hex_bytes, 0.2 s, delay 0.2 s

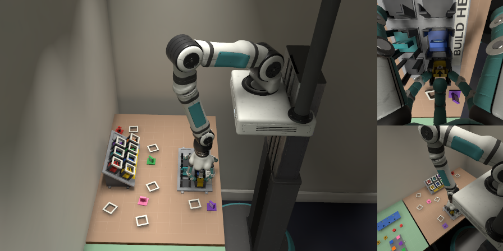R 89 1321 1188, 0 100 0, 56 0 -83, 94, tips 0 -119 127, 111 -36 129, 16 20 148, 12 -17 93, -25 -9 148. Base. Camera 2219, 2 65 76, 100 -3 0

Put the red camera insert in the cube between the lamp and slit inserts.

7FD7FE7BF800800800664800800800800800800800800800800800800800800800800800800
